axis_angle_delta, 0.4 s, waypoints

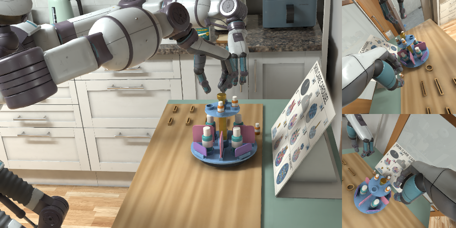R 834 -62 283, 2 1 -100, 94 33 2, 24, tips 21 36 154, 34 79 154, 9 80 154. L 885 226 195, 0 -3 -100, -28 96 -3, 24, tips 22 -36 153, 34 -81 155, 9 -80 154. Base. Camera 963 -1376 821, -18 89 -42, 98 16 -8

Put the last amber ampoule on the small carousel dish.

right position: -1.7 -14.7 -1.4; rotation: -0.42 0.81 -0.42 1.8; gripper: 2.3; thumb: 0.0 0.0 0.0; index: 0.0 -0.1 0.0; middle: 0.0 0.0 0.0
left position: 6.4 -6.7 -8.8; rotation: -0.04 -0.01 -1.00 22.9; thumb: 0.0 0.0 0.0; index: 0.0 0.0 0.0
base: 0.0 0.0 0.0
